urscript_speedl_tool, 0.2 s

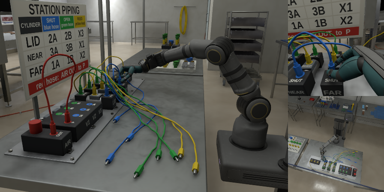R -104 290 1106, -47 59 -66, -86 -14 49, 3, tips 16 29 104, 13 53 106, 6 38 53. Base. Camera 357, 0 31 95, 100 0 0

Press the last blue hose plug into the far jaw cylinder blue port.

speedl(in_tool([0.007, 0.008, -0.051, 0.00, 0.00, 0.00]), a=5)
rq_move(239)
set_thumb([-0.001, -0.011, -0.003])
set_index([-0.001, 0.013, -0.003])
set_middle([0.000, 0.000, 0.000])
set_base([0.000, 0.000, 0.00])
